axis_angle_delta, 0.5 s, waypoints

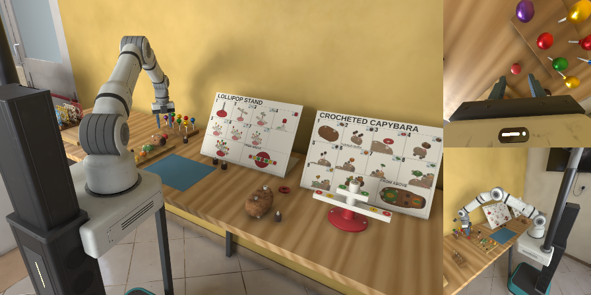R 664 305 75, 0 0 -100, 72 -69 0, 48. Base. Camera -457 -675 631, 79 45 -43, 49 -87 -1

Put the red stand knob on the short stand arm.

position: 0.0 0.4 -6.0; rotation: 0.09 0.01 1.00 0.5
base: 0.0 0.0 0.0
